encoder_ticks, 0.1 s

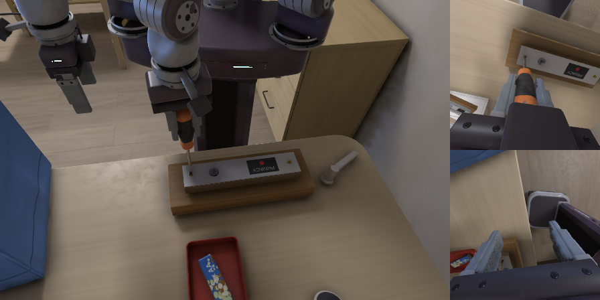R joints 13 -15 36 126 0 34 -117, 276 -239 235, -1 0 -100, -97 -26 1, 75. L joints -37 12 26 102 0 40 -122, 345 -26 226, 0 1 -100, -35 94 1, 30. Torso joints 852. Base. Camera 694 69 621, -62 -4 -79, -9 100 2
2193,1875,2455,3482,2044,2436,713,75,1625,2181,2346,3210,2045,2506,658,30,852,0,0,2048

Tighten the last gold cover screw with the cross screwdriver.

2193,1874,2455,3482,2044,2437,713,75,1624,2179,2346,3211,2043,2507,473,21,852,0,0,2048
